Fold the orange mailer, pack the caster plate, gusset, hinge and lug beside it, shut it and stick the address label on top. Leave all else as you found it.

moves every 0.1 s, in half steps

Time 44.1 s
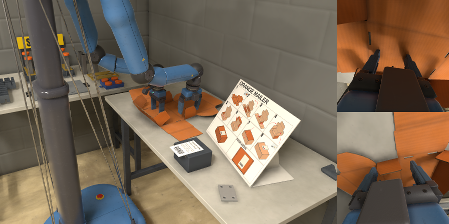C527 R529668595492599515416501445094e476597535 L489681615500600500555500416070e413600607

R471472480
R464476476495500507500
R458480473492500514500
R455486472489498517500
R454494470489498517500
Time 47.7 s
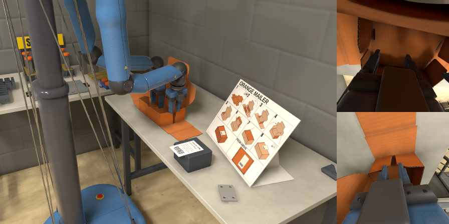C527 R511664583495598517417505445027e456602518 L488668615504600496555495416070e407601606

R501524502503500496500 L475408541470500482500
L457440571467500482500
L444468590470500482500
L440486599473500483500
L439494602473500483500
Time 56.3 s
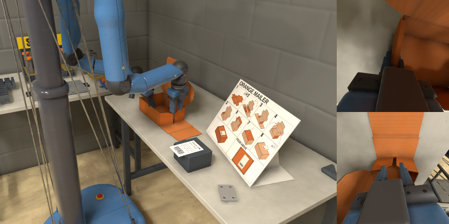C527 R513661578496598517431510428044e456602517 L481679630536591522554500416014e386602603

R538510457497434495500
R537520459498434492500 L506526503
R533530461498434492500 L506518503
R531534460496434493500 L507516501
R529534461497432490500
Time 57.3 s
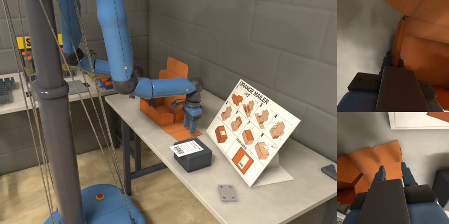C527 R529675555495600507549508413046e461602518 L482679629535591523554500416014e386602603

hold
R501502502497498499500
hold
hold
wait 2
R500502500
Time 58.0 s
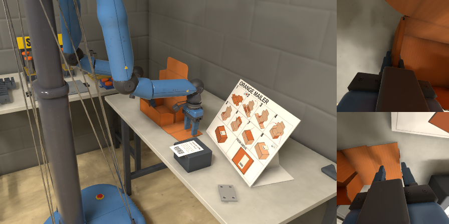C527 R530676554496600505555506416046e461602518 L482679629535591523554500416014e386602603

R500500500
hold
hold
hold
R499514498
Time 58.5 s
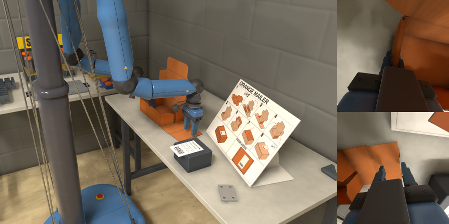C527 R530676554497600505554506416046e461602518 L482679629535591523554500416014e386602603

R498524496501502502500
R497526495
R496524497
R493516504
R494506510
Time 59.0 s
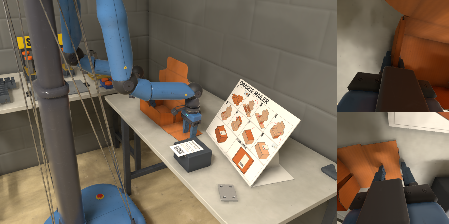C527 R528681553496600506554507416047e461602518 L482679629535591523554500416014e387602603

R494506510
hold
R497498506
R497490506
R499480507
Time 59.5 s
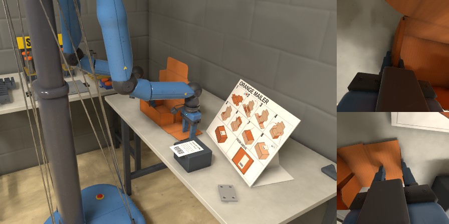C527 R528679554496600505554506416047e460602518 L482679629535591523554500416014e386602603

R496472509
R493468513
R491466516
R487466523
R485468527
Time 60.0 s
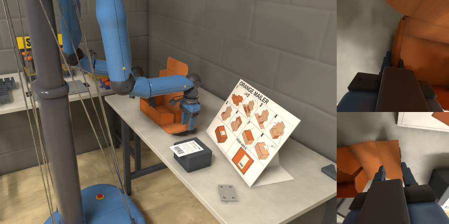C527 R526670557497600505554506416047e458602517 L482679630535591523554500416014e386602603

R484470529506500503500
R482474530510500506500
R482480530508500507500
R486490524512500509500
R511508487527500517500
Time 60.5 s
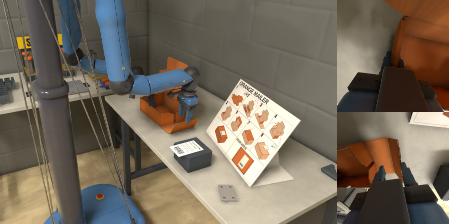C527 R523664562491599514553516417046e457602517 L482679630535591523554500416014e387602603

R534524450542500527500
R537532446549500532500
R531534456552500533500
R520530473549500530500
R505524497541500525500
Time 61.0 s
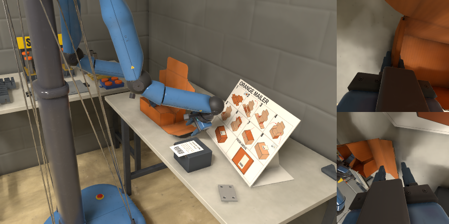C527 R530672551465576555541566436046e474600516 L482679630535591523554500416014e386602603

R495520512538500523500
R489510517529502520500
R487498523519502515500
R485482527510500506500
R484464529500500500500
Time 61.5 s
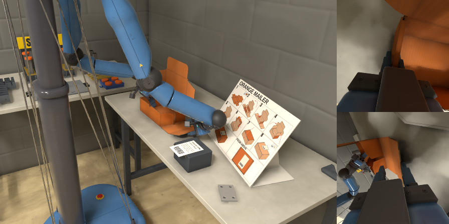C527 R526671556457558569531582451046e484597515 L482679630535591523554500416014e386602603

R475482541492500498500
R465518558487500493500
R468524554481500490500
R477506538473500485500
R484482529466500480500
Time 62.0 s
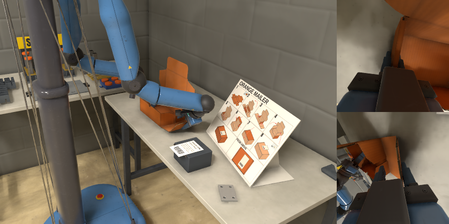C527 R519671567464574556540567437046e469601518 L482679630536591523554500416014e386602603

R482470530462500477500
R479462537462500475500
R474460544460500476500
R492468518482500487500
R520482473513500507500
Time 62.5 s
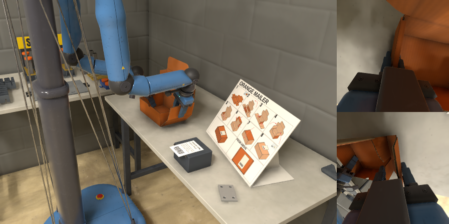C527 R515661573479592534549540423046e457602517 L482679630536591523554499416014e386602603

R545492437529500520500
R559494416536500524500
R557504416535500522500
R548514428530500518500
R537520443518500513500
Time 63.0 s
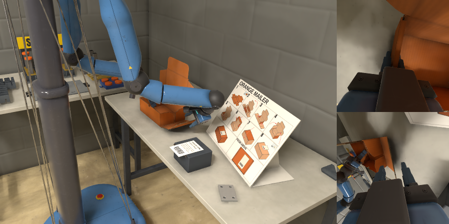C527 R529662552463571560538570440046e472600516 L482679630536591523554500416014e386602603

R530522451
R521516468
hold
hold
hold
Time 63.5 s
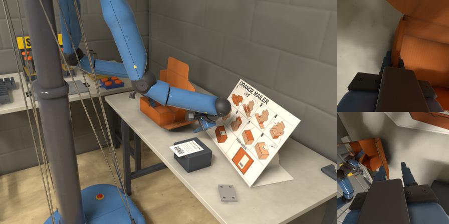C527 R532664547462570560538571440046e479599514 L482679630536591523555500416014e386602603

R505522502
R504542503
R494544515
R484538529500500500500
R479526537
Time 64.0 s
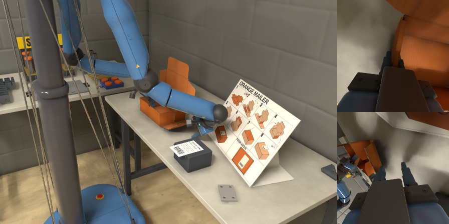C527 R530674551462570560538571441046e481598515 L482679630536591523555500416014e386602603

R478510539
R477480545507500505500
R470454550516500509500
R465448560520500512500
R459452568518500513500
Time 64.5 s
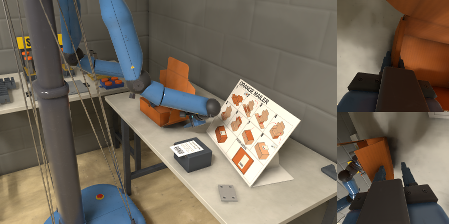C527 R521665565457561567533580449046e474600517 L482679630536591523555500416014e386602603

R456464574511500508500
R455476577
R456490574494500497500
R460502565485500493500
R473508547480500488500
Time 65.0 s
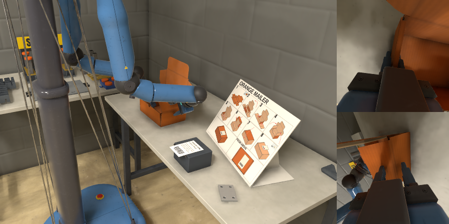C527 R509661583459565564535576445046e463602518 L482679630536591523555500416014e386602603

R486510528478500485500
R493512513475500484500
R497514506473500485500
R498516505471500484500
R498518505468500483500
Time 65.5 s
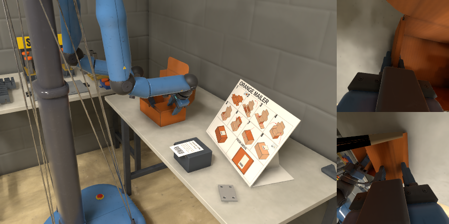C527 R508663586471584546545554429046e458602517 L482679630536591523555500416014e386602603

R500520504467500482500
R502522504469500481500
R502522504469500481500
R501522502469500481500
R501522502470500482500
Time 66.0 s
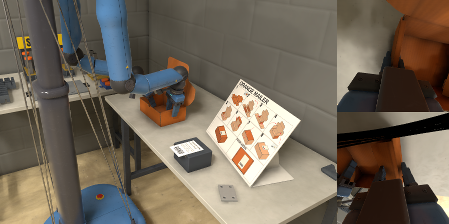C527 R507669587488597519552522418046e458602519 L482679630536591523555500416014e386602603

R503522501473500480500
R505520502484500475500
R509518500496502468500
R511520496506502465500
R511520496510502467500
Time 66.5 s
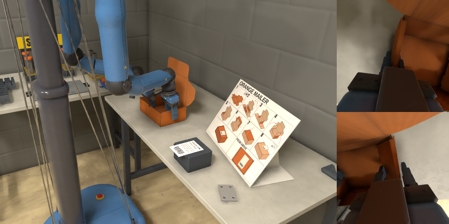C527 R509674586516598512554502416046e454602516 L482679630536591523555500416014e386602603

R508512498506500481500
hold
hold
R510506497508500486460
R514508492515502473460
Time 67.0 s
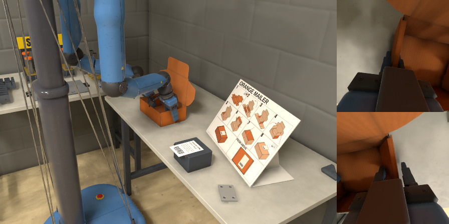C527 R510675585528594518554500416046e451602511 L482679630536591523555500416014e386602603

R511506492513502477460
R510502497508500486500
R510500501505498493500
R508500498501500497468
R506502494
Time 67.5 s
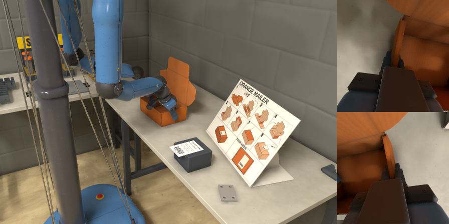C527 R512674585536590526554503416015e447602506 L483679629536591523555500416014e387602603

R502500499
hold
R502500504
hold
hold
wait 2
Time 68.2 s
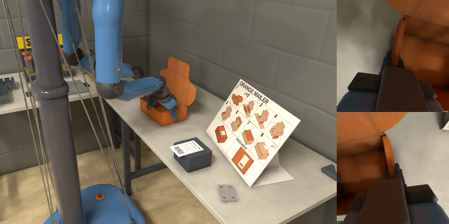C527 R512674584537590525554501416013e448602506 L483679629536591523555500416014e387602603

R501518502498502501508
R501534502
R501546502
R502558499
R500558500
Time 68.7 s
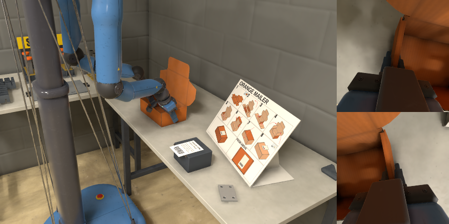C527 R512677584537590524554500416014e449602508 L483679629536591523555500416014e387602603

R504538503
R505536504
R506536503
hold
hold
